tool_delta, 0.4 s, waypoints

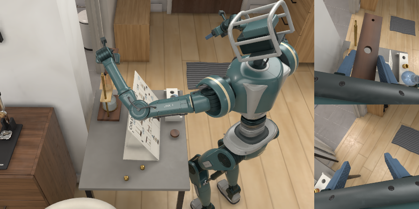R 353 1123 1598, -42 77 49, 76 0 66, 76. L -216 1053 1252, 2 75 66, 100 0 -3, 47. Base. Camera 1450, 1 74 67, 100 -2 0

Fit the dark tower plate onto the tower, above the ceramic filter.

R500500500 L504498501501500500490 B500500500
